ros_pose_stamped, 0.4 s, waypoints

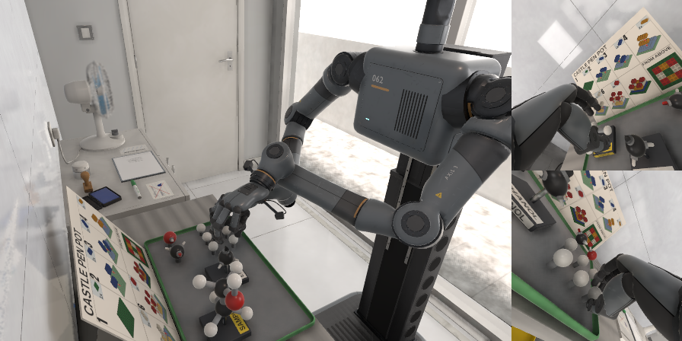R 500 -259 841, 35 -42 -84, 91 -5 41, 24, tips 17 27 123, 25 67 124, 6 67 124, -13 40 67. L 575 -44 970, 32 15 -93, -89 -28 -35, 52, tips 17 -13 123, 27 -81 125, 6 -81 125, -13 -40 67. Base. Camera 838 536 1481, -44 -76 -47, -87 49 2
right_pose: {position: {x: 0.5002, y: -0.2591, z: 0.8405}, orientation: {x: 0.726, y: 0.627, z: -0.003, w: 0.283}}
right_gripper: {position: 0.0236}
right_thumb: {thumb_x: 0.0169, thumb_y: 0.0269, thumb_z: 0.1233}
right_index: {index_x: 0.0254, index_y: 0.0672, index_z: 0.1244}
right_middle: {middle_x: 0.0056, middle_y: 0.0667, middle_z: 0.1243}
right_ring: {ring_x: -0.0131, ring_y: 0.0402, ring_z: 0.0671}
left_pose: {position: {x: 0.5755, y: -0.0439, z: 0.9703}, orientation: {x: -0.796, y: 0.577, z: -0.087, w: 0.160}}
left_gripper: {position: 0.0517}
left_thumb: {thumb_x: 0.0170, thumb_y: -0.0126, thumb_z: 0.1235}
left_index: {index_x: 0.0266, index_y: -0.0807, index_z: 0.1248}
left_middle: {middle_x: 0.0056, middle_y: -0.0810, middle_z: 0.1246}
left_ring: {ring_x: -0.0131, ring_y: -0.0402, ring_z: 0.0669}
base: {forward: 0.0000, left: 0.0000, turn_left: 0.000}

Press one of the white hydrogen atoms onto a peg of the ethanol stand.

right_pose: {position: {x: 0.5007, y: -0.2594, z: 0.8402}, orientation: {x: 0.726, y: 0.627, z: -0.003, w: 0.283}}
right_gripper: {position: 0.0031}
right_thumb: {thumb_x: 0.0229, thumb_y: 0.0716, thumb_z: 0.1003}
right_index: {index_x: 0.0233, index_y: 0.0451, index_z: 0.1154}
right_middle: {middle_x: 0.0056, middle_y: 0.0453, middle_z: 0.1133}
right_ring: {ring_x: -0.0131, ring_y: 0.0403, ring_z: 0.0633}
left_pose: {position: {x: 0.5756, y: -0.0440, z: 0.9704}, orientation: {x: -0.796, y: 0.577, z: -0.087, w: 0.160}}
left_gripper: {position: 0.0518}
left_thumb: {thumb_x: 0.0172, thumb_y: -0.0121, thumb_z: 0.1235}
left_index: {index_x: 0.0267, index_y: -0.0803, index_z: 0.1248}
left_middle: {middle_x: 0.0056, middle_y: -0.0812, middle_z: 0.1246}
left_ring: {ring_x: -0.0131, ring_y: -0.0401, ring_z: 0.0665}
base: {forward: -0.0001, left: 0.0000, turn_left: 0.001}
